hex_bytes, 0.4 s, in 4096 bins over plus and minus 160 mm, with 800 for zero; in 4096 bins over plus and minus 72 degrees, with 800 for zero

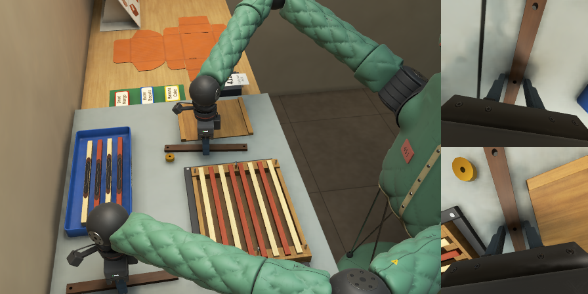R -42 952 1071, 0 100 0, -3 0 100, 40. L -227 951 595, 0 100 0, -17 0 99, 40. Camera 966, 0 67 75, 100 0 0

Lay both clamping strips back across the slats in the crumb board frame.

801806801800800800DD77FA802800800800800DDA
